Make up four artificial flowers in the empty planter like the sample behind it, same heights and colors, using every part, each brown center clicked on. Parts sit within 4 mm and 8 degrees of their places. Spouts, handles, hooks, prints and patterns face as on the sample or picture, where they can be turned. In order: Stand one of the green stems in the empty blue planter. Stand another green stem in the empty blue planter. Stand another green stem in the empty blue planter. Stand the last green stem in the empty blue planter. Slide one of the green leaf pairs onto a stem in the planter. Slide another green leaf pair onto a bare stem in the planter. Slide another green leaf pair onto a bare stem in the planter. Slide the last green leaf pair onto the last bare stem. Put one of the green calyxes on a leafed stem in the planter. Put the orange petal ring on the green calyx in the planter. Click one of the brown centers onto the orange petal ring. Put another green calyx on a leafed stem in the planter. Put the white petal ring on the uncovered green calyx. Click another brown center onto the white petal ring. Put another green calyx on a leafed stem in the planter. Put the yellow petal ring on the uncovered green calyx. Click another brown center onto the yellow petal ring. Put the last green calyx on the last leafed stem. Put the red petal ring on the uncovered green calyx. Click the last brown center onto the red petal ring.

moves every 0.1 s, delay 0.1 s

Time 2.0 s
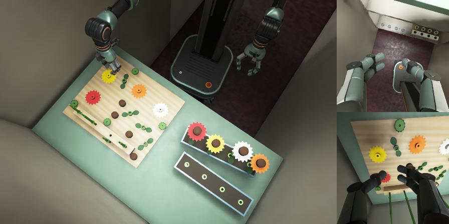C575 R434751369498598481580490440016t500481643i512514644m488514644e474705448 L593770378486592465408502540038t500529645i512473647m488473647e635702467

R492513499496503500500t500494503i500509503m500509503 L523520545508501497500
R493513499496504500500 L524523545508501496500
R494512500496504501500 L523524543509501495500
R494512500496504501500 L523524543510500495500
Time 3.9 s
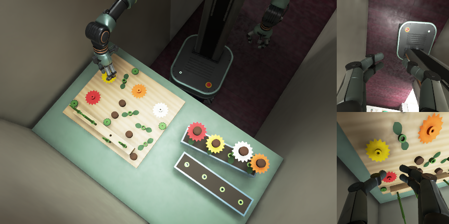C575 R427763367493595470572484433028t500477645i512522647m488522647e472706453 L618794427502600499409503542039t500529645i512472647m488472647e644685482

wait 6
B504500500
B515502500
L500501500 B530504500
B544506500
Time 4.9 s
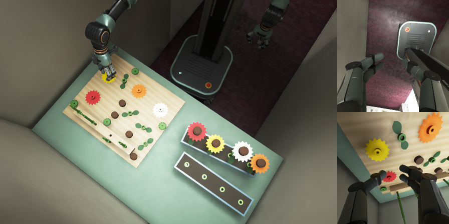C575 R427763366493595470572484433028t500477645i512522647m488522647e472706451 L617794425502600498409503542039t500529645i512472647m488472647e643685480

B553506499
B559507499
B556507500
B549506500
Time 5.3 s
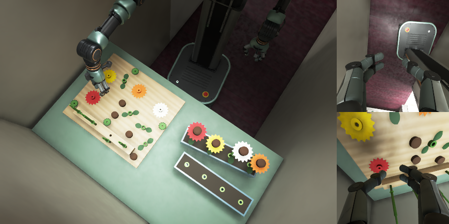C575 R419763345493595470572484433028t500477645i512522647m488522647e465706431 L610794404502600499410503543039t500529645i512472647m488472647e636685459

B538505500
B524503500
hold
hold
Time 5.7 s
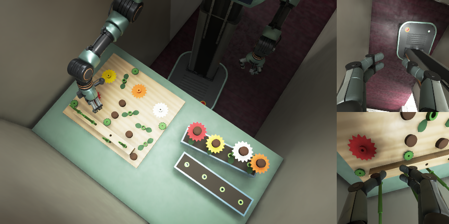C575 R414764328493595470572484433028t500477645i512522647m488522647e459706414 L605794387503600499410503543039t500529645i512472647m488472647e631685443

hold
hold
hold
hold
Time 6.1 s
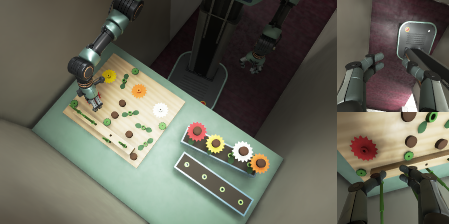C575 R414763330493595470572484433028t500477645i512522647m488522647e459706415 L605794389502600498410503543039t500529645i512472647m488472647e631685443

hold
hold
hold
hold
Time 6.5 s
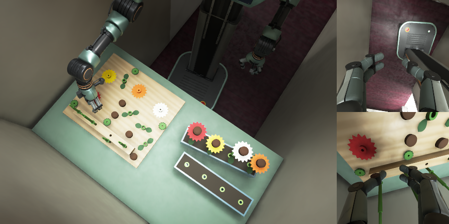C575 R414763329493595470572484433028t500477645i512522647m488522647e459706414 L605794388502600499410503543039t500529645i512472647m488472647e631685443

R496501499498502501500
R490500499495505501500
R484500499492509502500
R480499498490511504500
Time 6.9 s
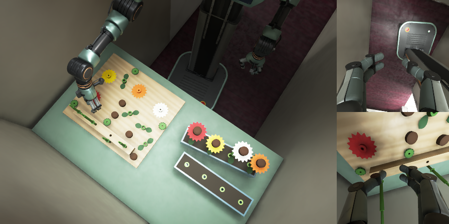C575 R412763329491594467570482431028t500477645i512522647m488522647e459706416 L605794388502600499410503543039t500529645i512472647m488472647e631685443

R479499497490511504500
R483500497492509504500
R488501498494506503500
R493501500496504502500
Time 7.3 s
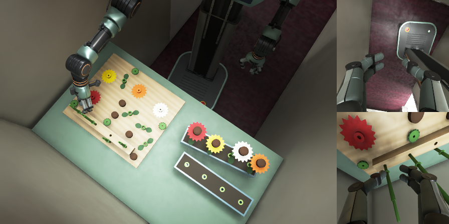C575 R404762327481588457560476424028t500477645i512522647m488522647e457707419 L605794388502600498410503543039t500529645i512472647m488472647e631685443

R497500500
hold
hold
hold
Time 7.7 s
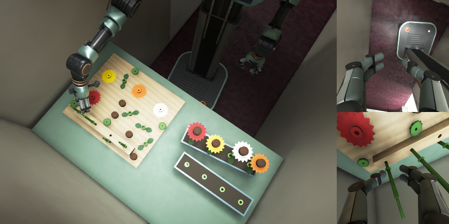C575 R402762327478587455558474423028t500477645i512522647m488522647e457707420 L605794388502600498410503543039t500529645i512472647m488472647e631685443

hold
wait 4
R490503496t500505500i500494500m500494500
R481505492
R481504492t500505500i500494500m500494500
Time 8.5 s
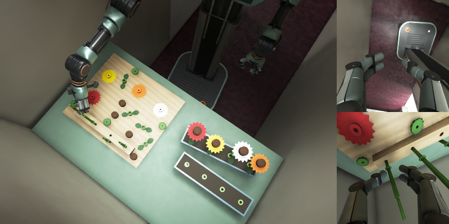C575 R399763326478586455558474423023t500479645i512520647m488520647e457706419 L605794389502600498410503543039t500529645i512472647m488472647e631685443

R489503495t500505500i500494500m500494500
Rt500504500i500494500m500494500
R500501500t500505500i500494499m500494499
Rt500505500i500494499m500494499
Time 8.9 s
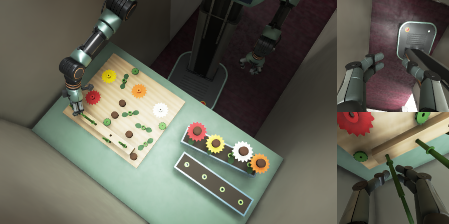C575 R395764324478587455558474423010t500485645i512513647m488513647e454703414 L605794388502600499410503543039t500529645i512472647m488472647e631685443

Rt500505500i500494500m500494500
Rt500502500i500498500
Rt500499500i500501500m500496500
Rt500504498i500497498m500499499
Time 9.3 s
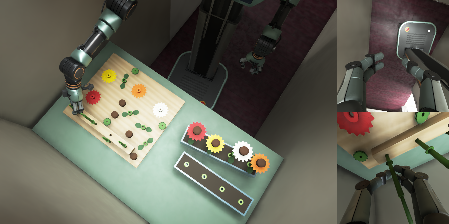C575 R395764324478586455558474423003t500488646i512510647m488507647e454703414 L605794388502600499410503543039t500529645i512472647m488472647e631685443

Rt500506497i500494497m500498498
Rt500506498i500494498
hold
R500499500
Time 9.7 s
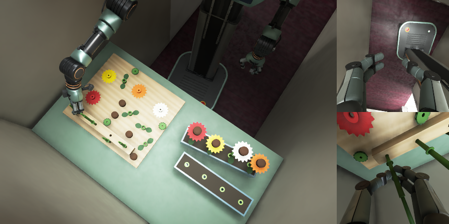C575 R395764324478587455558474423000t500490645i512510647m488504645e454703414 L605794388502600499410503543039t500529645i512472647m488472647e631685443

R500489501
R500477500
R500466499500499500500
R497458494500497500500
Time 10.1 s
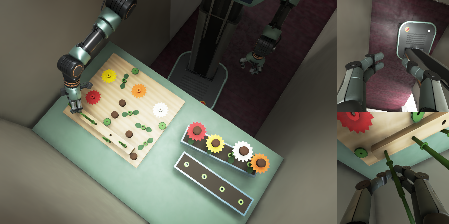C575 R395758324478586455558474423000t500490645i512510647m488504645e453703415 L605794388502600499410503543039t500529645i512472647m488472647e631685443

R491458483501495499500
R487462472501493499500
R487471471500493500500
R490480477500495500500
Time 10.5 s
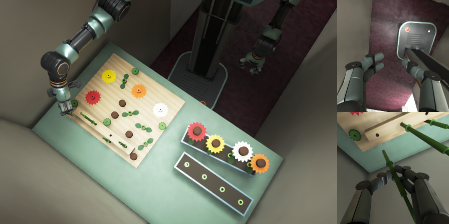C575 R391740316482587454564474427000t500490645i512510647m488504645e448697409 L605794388502600498410503543039t500529645i512472647m488472647e631685443

R495489487500497500500
hold
hold
hold
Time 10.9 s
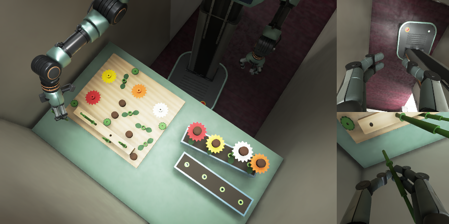C575 R389736311484587453566474430000t500490645i512510647m488504645e446691401 L605794388502600499410503543039t500529645i512472647m488472647e631685443

B500501501
B502505508
B505514520
B509525535
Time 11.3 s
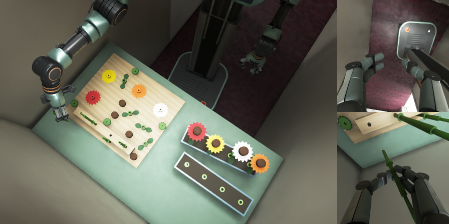C575 R391736308485587453567474431000t500490645i512510647m488504645e447691400 L606794389503600498409503541039t500529645i512472647m488472647e631685443

B511535549
B513542560
Rt500503499i500493497 B515548568
B516551572
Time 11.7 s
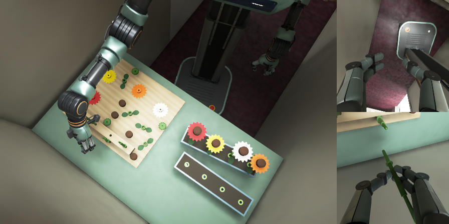C575 R424736274492587451577474442000t500490645i512510647m488504645e462691377 L624794386503600499404503527039t500529645i512472647m488472647e639685444

B516553576
B515552575
B515548570
B513543563
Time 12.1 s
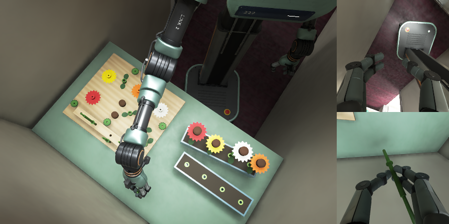C575 R478737234503587451588474460000t500490645i512510647m488504645e492691343 L649794387503600500400503506039t500529645i512472647m488472647e651685447

B511536553
B509527541
B506518527
hold
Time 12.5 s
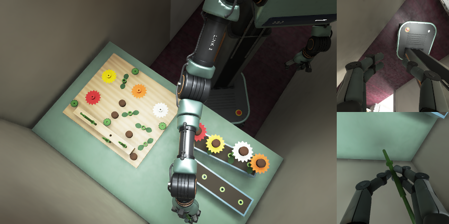C575 R518736215509587452593475473000t500490645i512510647m488504645e519691324 L665794391502600500400502491039t500529645i512472647m488472647e659685451

hold
hold
hold
hold
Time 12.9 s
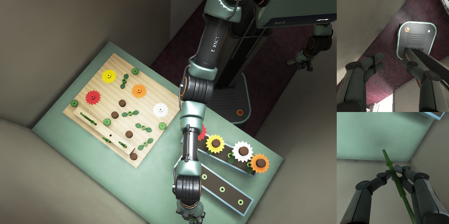C575 R519736215510587452593474473000t500490645i512510647m488504645e522691322 L665794392503600500401503490039t500529645i512472647m488472647e660685452

hold
hold
hold
hold
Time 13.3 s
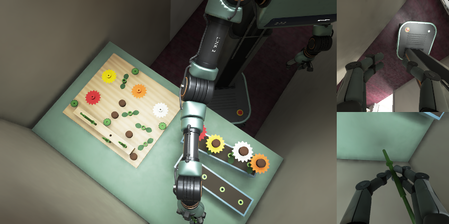C575 R520736215510587452593474474000t500490645i512510647m488504645e522691322 L666794392503600500400503490039t500529645i512472647m488472647e660685452

R510503503500496500500
R522505505500491500500
R536507508501486500500
R544509509501483500500
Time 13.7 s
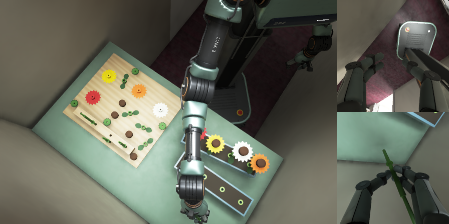C575 R525738216514587453595474481000t500490645i512510647m488504645e523692322 L665794392503600500400503490039t500529645i512472647m488472647e660685452

R549511510501481500500
R550511510501480500500
R549511510502480500500
R547512510502480500500
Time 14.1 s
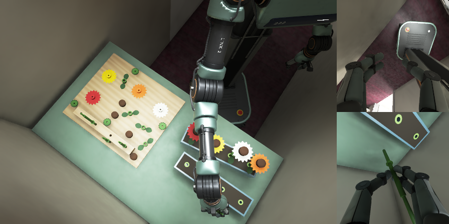C575 R546742220526588460596475508000t500490645i512510647m488504645e531695323 L665794392503600500400503490039t500529645i512472647m488472647e660685452

R544511509501482500500
R540511508501484500500
R527508506501489501500
R516505504500493500500
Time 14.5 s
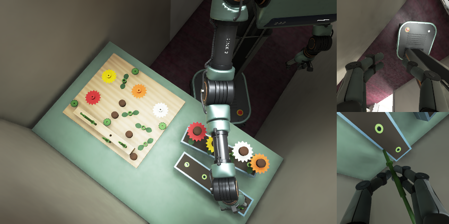C575 R564746224535589470592475531000t500490645i512510647m488504645e540695321 L665794392503600500400503490039t500529645i512472647m488472647e660685452

R507502502
R501501501500499500500
hold
hold
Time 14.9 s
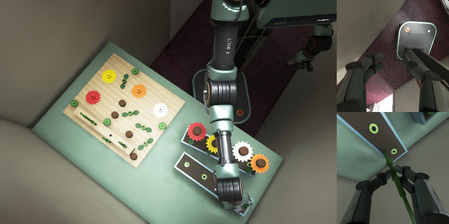C575 R567747225536589471590475535000t500490645i512510647m488504645e542694321 L665794392503600500400503490039t500529645i512472647m488472647e660685452

hold
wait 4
R514502499499500497500
R527503498499500494500
R526504498
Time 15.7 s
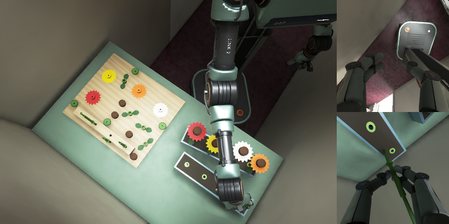C575 R570747224538587471589472535000t500490645i512510647m488504645e543694321 L665794392503600500401503490039t500529645i512472647m488472647e660685452

R514504499
R506506500
R501507501
R499507501
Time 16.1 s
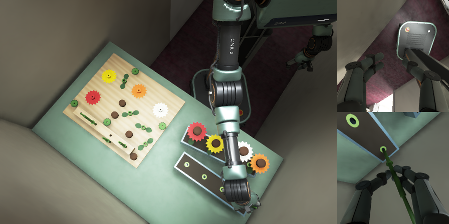C575 R576749224540587471589470535000t500490645i512510647m488504645e547693320 L666794392503600500400503490039t500529645i512472647m488472647e660685452

R499508500
R500510500
R500512501
R500513501
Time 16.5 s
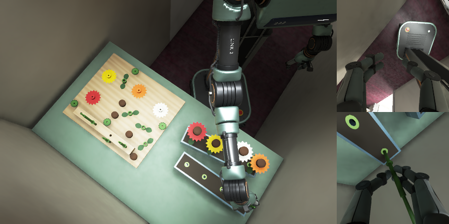C575 R576753224540587470589470535000t500490645i512510647m488504645e547693320 L665794392503600500400503490039t500529645i512472647m488472647e660685452

R500513501
R500511500
R500509500
hold
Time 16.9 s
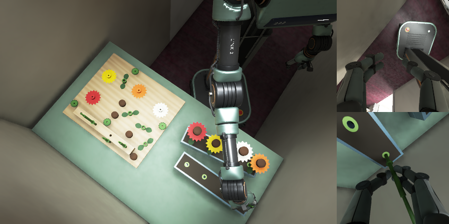C575 R576758224541587470589470535000t500490645i512510647m488504645e547692319 L665794392503600500400503490039t500529645i512472647m488472647e660685452

hold
hold
R500502501t500502499i500497499
R500503500t500499500i500499500
R500502500t500498500i500502500m500502500
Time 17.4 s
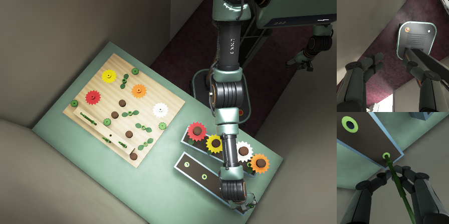C575 R576758224540587470589470535000t500490645i512510647m488504645e547692319 L665794392503600500400503490039t500529645i512472647m488472647e660685452

Rt500497500i500503500m500503500
Rt500497500i500504500m500505500
R499500502t500493500i500507500m500510501
R498498510t500490500i500510500m500514502
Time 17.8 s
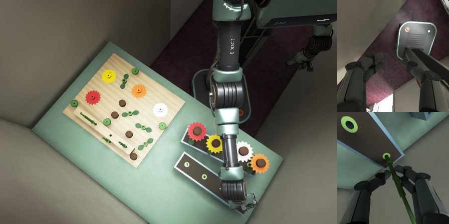C575 R576759224540587470589470535006t500486645i512513647m488507645e547691318 L665794392503600500400503490039t500529645i512472647m488472647e660685452

R495495519500501500500m500512502
R490492527500503500500m500508501
R483488528499507500500
R471485526500511500500
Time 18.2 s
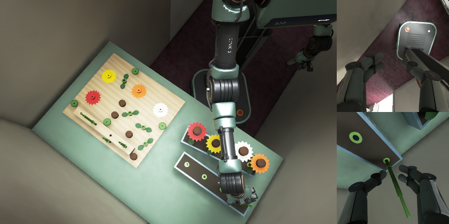C575 R574757230540587470590471533027t500477646i512522647m488520647e545700327 L665794392503600500400503490039t500529645i512472647m488472647e660685452

R461481520500514500500m500501500
R455479514500516500500
R455479513500516500500
R456478513500516500500
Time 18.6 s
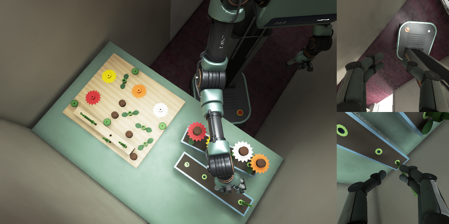C575 R558749239533587462594471515028t500477645i512522647m488522647e535708340 L665794392503600500400503490039t500529645i512472647m488472647e660685452

R457477514500516500500
R458475514500517500500
R459476514500517500500
R467481511500514500500
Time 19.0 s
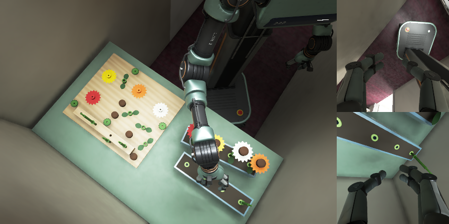C575 R540739244523587455595471492028t500476645i512522647m488522647e521708347 L665794392503600500400503490039t500529645i512472647m488472647e660685452

R477486508500509500500
R488493504500505500500
hold
hold
